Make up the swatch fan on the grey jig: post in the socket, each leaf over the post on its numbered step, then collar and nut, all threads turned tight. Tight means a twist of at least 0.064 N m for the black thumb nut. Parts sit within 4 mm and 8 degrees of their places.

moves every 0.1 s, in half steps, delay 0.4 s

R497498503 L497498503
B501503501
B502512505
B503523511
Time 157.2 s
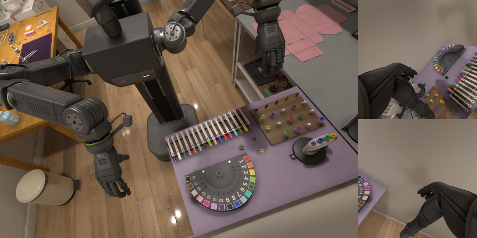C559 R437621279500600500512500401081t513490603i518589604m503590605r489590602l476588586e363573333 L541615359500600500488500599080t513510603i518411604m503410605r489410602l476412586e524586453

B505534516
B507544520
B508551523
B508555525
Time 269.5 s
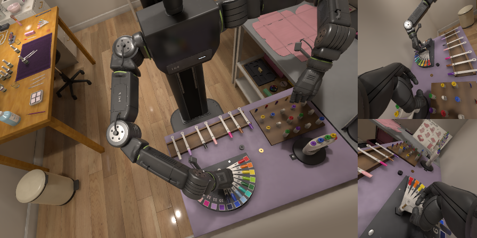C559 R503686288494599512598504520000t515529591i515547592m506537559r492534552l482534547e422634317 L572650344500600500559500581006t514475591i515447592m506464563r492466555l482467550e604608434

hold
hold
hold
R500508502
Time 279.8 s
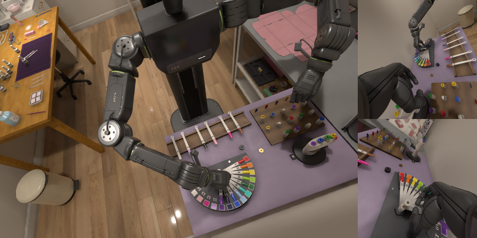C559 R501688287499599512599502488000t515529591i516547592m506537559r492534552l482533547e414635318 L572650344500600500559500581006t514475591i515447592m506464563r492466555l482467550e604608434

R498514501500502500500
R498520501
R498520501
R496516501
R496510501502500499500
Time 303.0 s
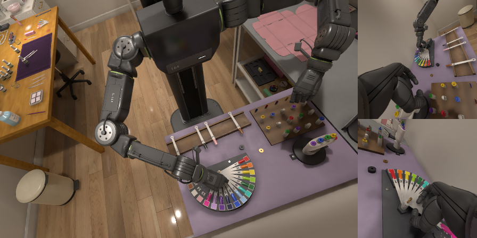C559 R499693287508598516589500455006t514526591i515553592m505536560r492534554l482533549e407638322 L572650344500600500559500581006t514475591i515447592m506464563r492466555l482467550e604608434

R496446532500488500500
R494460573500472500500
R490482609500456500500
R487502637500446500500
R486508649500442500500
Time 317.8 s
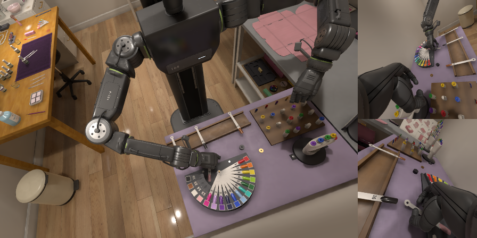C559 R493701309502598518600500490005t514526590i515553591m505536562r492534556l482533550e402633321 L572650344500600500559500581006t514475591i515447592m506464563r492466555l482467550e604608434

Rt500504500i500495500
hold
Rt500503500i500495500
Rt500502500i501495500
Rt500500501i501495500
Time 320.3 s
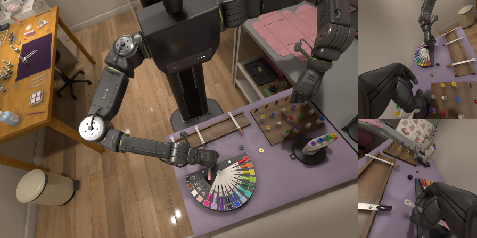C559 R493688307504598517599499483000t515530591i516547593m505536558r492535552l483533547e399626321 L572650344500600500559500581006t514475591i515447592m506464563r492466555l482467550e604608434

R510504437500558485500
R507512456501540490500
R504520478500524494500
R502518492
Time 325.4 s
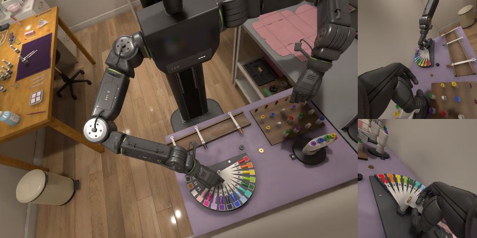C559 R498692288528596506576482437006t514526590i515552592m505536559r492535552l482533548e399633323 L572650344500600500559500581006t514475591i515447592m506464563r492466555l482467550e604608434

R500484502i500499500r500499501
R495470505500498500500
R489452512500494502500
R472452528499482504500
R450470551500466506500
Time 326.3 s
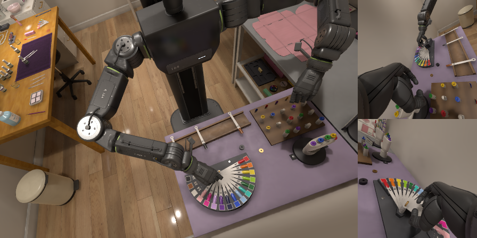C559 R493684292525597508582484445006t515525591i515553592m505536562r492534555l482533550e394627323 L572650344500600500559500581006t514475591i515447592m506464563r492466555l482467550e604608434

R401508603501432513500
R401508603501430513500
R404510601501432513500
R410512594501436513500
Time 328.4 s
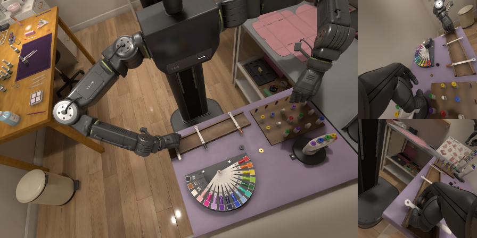C559 R452699332494598517594500535006t515525591i515553592m505536562r492534555l482533550e372623339 L572650344500600500559500581006t514475591i515447592m506464563r492466555l482467550e604608434

Rt500504500i501495500
Ri501495500
Rt500503500i500495500
Rt500503500i500495500
Rt500498500i500499500
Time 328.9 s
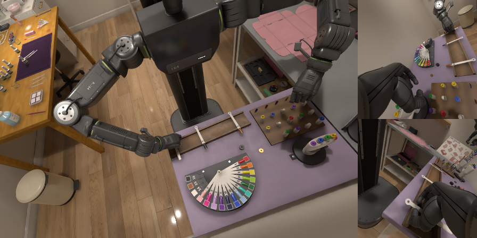C559 R452699332494598517594500535005t515526591i515551592m505536562r492534555l482533550e372624339 L572650344500600500559500581006t514475591i515447592m506464563r492466555l482467550e604608434

Rt500500498i500498498m500500499r500500499l500500499
Rm500500498r500500498l500500498
Rt500503499i500497499
R498494501m500500498r499500498l500500498
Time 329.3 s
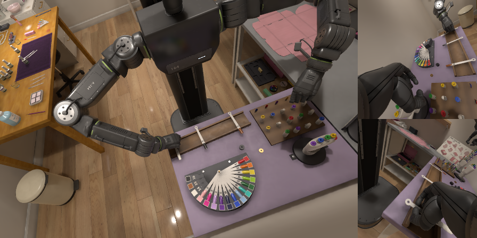C559 R452699332494598517594500535000t515529591i515547593m505536562r492534555l482533550e372624339 L572650344500600500559500581006t514475591i515447592m506464563r492466555l482467550e604608434

R498488501
R500484502
R500482502
hold
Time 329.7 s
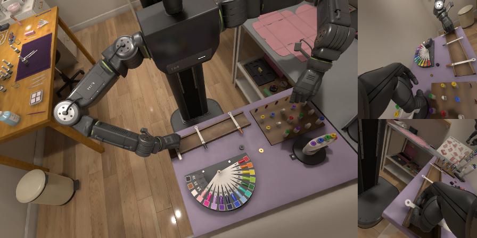C559 R452699332494598517594500535001t514528590i516546591m506536560r492534554l482533548e372624339 L572650344500600500559500581006t514475591i515447592m506464563r492466555l482467550e604608434

hold
hold
hold
R500488500
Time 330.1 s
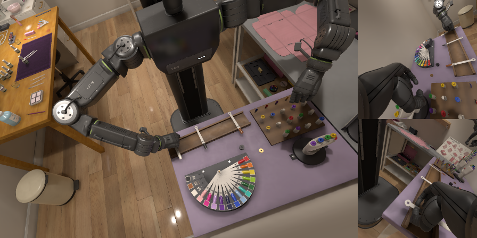C559 R452697332494598517594500535000t514528590i515546592m506536559r491534552l482533547e372623339 L572650344500600500559500581006t514475591i515447592m506464563r492466555l482467550e604608434

R500474500
R505448495500506500500
R514432487498514500500
R538438464498534501500
R561458441498554501500
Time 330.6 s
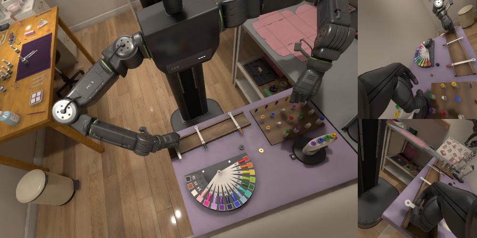C559 R452696332494598517594500535000t514528590i515546592m506536559r491534552l482533547e371622339 L572650344500600500559500581006t514475591i515447592m506464563r492466555l482467550e604608434

R577478425500568500500e537496460
R583490418498574500500e545496454
R585496419498576500500
R585498419496578499500
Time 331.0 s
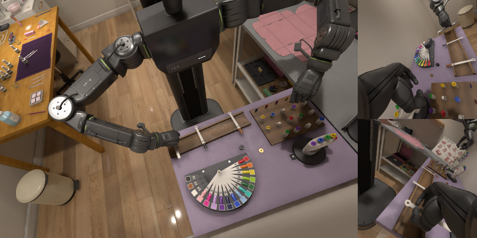C559 R456685328495599516597501523000t514528590i515546592m506536559r491534552l482533547e371619339 L572650344500600500559500581006t514475591i515447592m506464563r492466555l482467550e604608434

R585498419496578499500
R585498419496578499500
R585500417496578499500
R585500419496576499500
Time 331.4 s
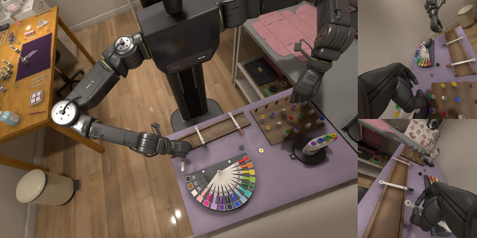C559 R471684314501599517598502479000t514528590i515546592m506536559r491534552l482533547e380619330 L572650344500600500559500581006t514475591i515447592m506464563r492466555l482467550e604608434

R576502429496570499500
R563504442496558499500
R541512461496540501500
R522518479496522501500
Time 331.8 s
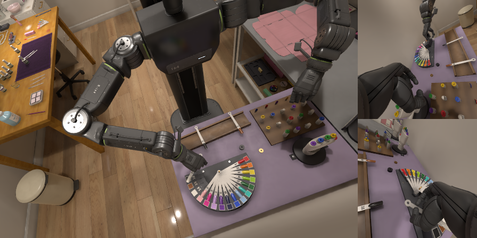C559 R484683301507599515582503442000t514528590i515546592m506536559r491534552l482533547e390622324 L572650344500600500559500581006t514475591i515447592m506464563r492466555l482467550e604608434

R508518494
hold
hold
R498500501
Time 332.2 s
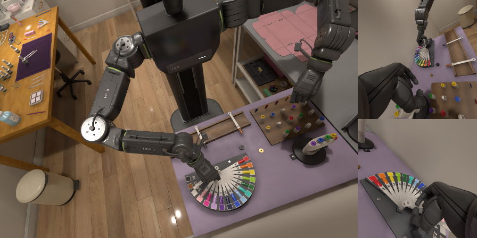C559 R496684290512599510556502417000t514528590i515546592m506536559r491534552l482533547e404627319 L572650344500600500559500581006t514475591i515447592m506464563r492466555l482467550e604608434

hold
hold
R498500501499498498500
R498502501499498496500
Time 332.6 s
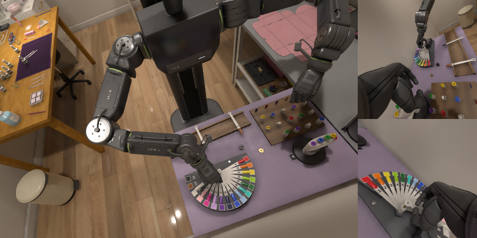C559 R497687289512599508552501415000t514528590i515546592m506536559r491534552l482533547e406629319 L572650344500600500559500581006t514475591i515447592m506464563r492466555l482467550e604608434

R498504501
R498506501
R498506501
R498506501
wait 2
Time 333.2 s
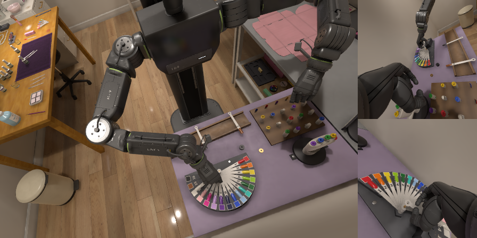C559 R497687289513599508553500415000t514528590i515546592m506536559r491534552l482533547e405630319 L572650344500600500559500581006t514475591i515447592m506464563r492466555l482467550e604608434

hold
R500502502
R500506502e502498499
R500510502502500499500e502498499
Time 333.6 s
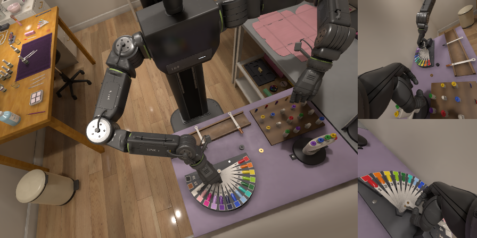C559 R497688289513599508553500415000t514528590i515546592m506536559r491534552l482533547e405630319 L572650344500600500559500581006t514475591i515447592m506464563r492466555l482467550e604608434

R498510500t501502499m500500499r500501499
R498508500
R498508501500500498500
R498508501
R498506501500500498500
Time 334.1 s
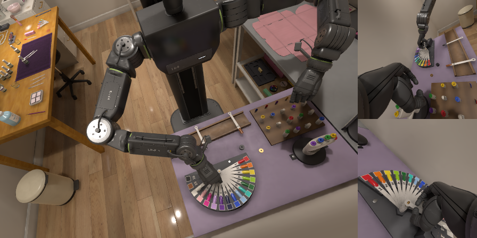C559 R497689289513599508553500415000t514528590i515546592m506536559r491534552l482533547e405630319 L572650344500600500559500581006t514475591i515447592m506464563r492466555l482467550e604608434

hold
hold
hold
hold
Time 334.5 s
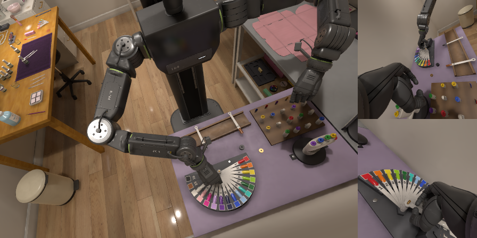C559 R497691289515599509553500415000t515528590i516545592m506536558r491534552l482533547e405631319 L572650344500600500559500581006t514475591i515447592m506464563r492466555l482467550e604608434

Rt500501500i500499500
Rt500499500i500501500
Rt500498500i500502500
Rt500497500i500503500
Rt500496500i499506500m500500501r500500501
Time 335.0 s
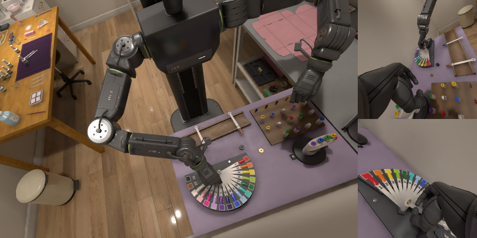C559 R497692289515598509553500415000t515528591i516545592m506536558r491534552l482533547e405631319 L572650344500600500559500581006t514475591i515447592m506464563r492466555l482467550e604608434

Rt500498500i499506500m500500502r500500502l500500501
Rt500501500m500500503
Rr500500502l500500501
R500490502m500500502l501500501
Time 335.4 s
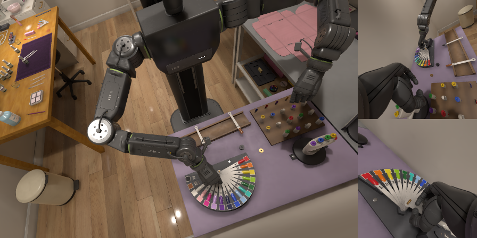C559 R497692289515598509553500415004t515526591i516548592m506536558r491534552l482533547e405631319 L572650344500600500559500581006t514475591i515447592m506464563r492466555l482467550e604608434

R499478504r500500502l501500501
R501460511500494500500l500500501
R508450525500486500500l500500501
R519462554500468500500
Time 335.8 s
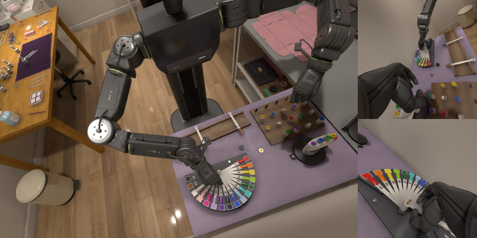C559 R497692289515598509553500415007t515525591i515553592m506536561r491534553l482533548e405631319 L572650344500600500559500581006t514475591i515447592m506464563r492466555l482467550e604608434

R532482585500452500500
R540498607500440500500e514492493
R546506619500432500500e525492490
R546508625502430500500e534492488
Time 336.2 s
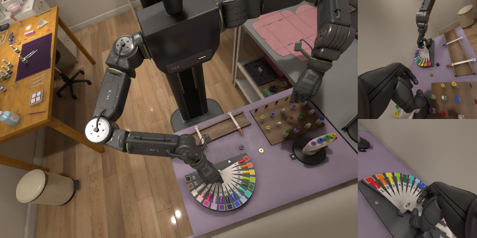C559 R498685292514598510557500418006t515526591i515553592m506536562r491534555l482533549e404628319 L572650344500600500559500581006t514475591i515447592m506464563r492466555l482467550e604608434

R546508627502428500500e545494487
R548506628502428499500e555494485
R548506628500428498500
R548506628500428500500
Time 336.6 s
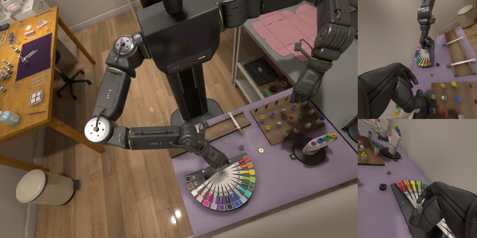C559 R505685310509599514583500444006t515526591i515553592m506536562r491534555l482533550e408627317 L572650344500600500559500581006t514475591i515447592m506464563r492466555l482467550e604608434

R548508628500428500500
R545510623502432500500
R541514614502438500500
R531528587502452500500
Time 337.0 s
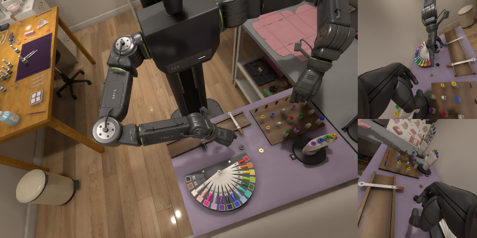C559 R512686329503599517598500479006t515526591i515553592m506536562r491534555l482533550e415626316 L572650344500600500559500581006t514475591i515447592m506464563r492466555l482467550e604608434

R520546559500468498500
R509548531500482498500
R501538513e514520508
R499520504e507508504
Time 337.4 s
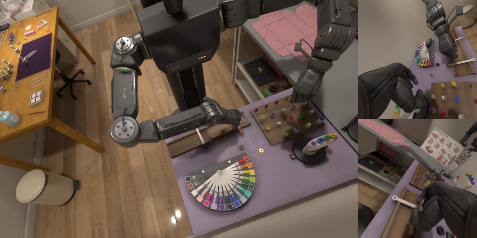C559 R520688351496599517598501520006t515526591i515553592m506536562r491534555l482533550e431626315 L572650344500600500559500581006t514475591i515447592m506464563r492466555l482467550e604608434

R498508501e504500501
hold
hold
hold
